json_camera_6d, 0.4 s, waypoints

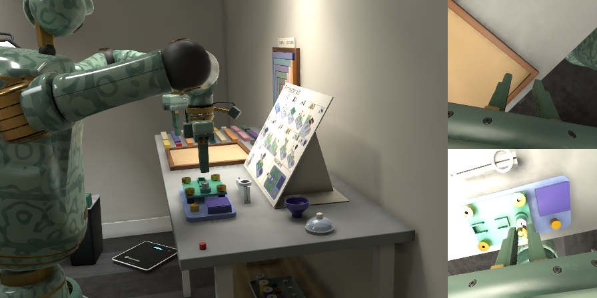R -49 44 1209, 6 97 22, 16 21 -97, 16. L -130 -59 1560, 6 97 22, -79 18 -58, 34. Base. Camera 414, -5 -97 -22
{"right": {"position": [-0.049, 0.044, 1.209], "rotation": [0.986, -0.088, 0.139, 0.155, 0.206, -0.966], "gripper": 0.016}, "left": {"position": [-0.130, -0.059, 1.560], "rotation": [0.604, 0.142, -0.784, -0.794, 0.184, -0.579], "gripper": 0.034}, "base": [0.000, 0.000, 0.000]}

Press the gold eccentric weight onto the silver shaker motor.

{"right": {"position": [-0.048, 0.065, 1.212], "rotation": [0.986, -0.088, 0.140, 0.156, 0.205, -0.966], "gripper": 0.000}, "left": {"position": [-0.130, -0.059, 1.560], "rotation": [0.604, 0.143, -0.784, -0.794, 0.184, -0.579], "gripper": 0.034}, "base": [0.000, 0.000, 0.000]}
